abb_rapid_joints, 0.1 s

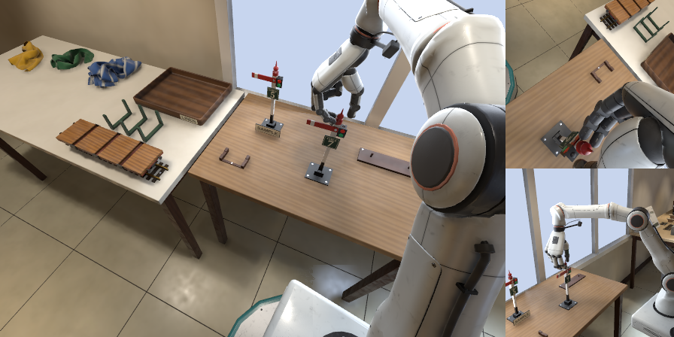R joints -25 27 67 -20 102 -118, 591 259 288, 16 -40 -90, -31 85 -43, 29, tips 21 41 176, 34 92 177, 9 91 178, -14 57 94, -30 55 85. Torso joints 480. Base. Camera 5 196 738, 52 31 -80, 52 -85 0
MoveAbsJ [-24.8,26.6,66.9,-20.3,102.4,-118.2], vmax, fine, tool0;
g_MoveTo 29.1;
Set_thumb [21.1,41.0,176.4];
Set_index [33.5,91.6,177.5];
Set_middle [8.8,91.1,177.8];
Set_ring [-14.0,57.1,93.7];
Set_little [-30.5,55.1,84.7];
Set_torso [479.9];
Set_base [0.0,0.0,0.0];

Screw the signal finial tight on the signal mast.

MoveAbsJ [-25.3,27.7,65.3,-23.7,109.7,-142.0], vmax, fine, tool0;
g_MoveTo 28.6;
Set_thumb [21.0,40.4,176.4];
Set_middle [8.6,91.0,177.8];
Set_ring [-14.1,57.3,93.5];
Set_little [-29.8,55.1,84.1];
Set_base [0.0,0.2,0.0];
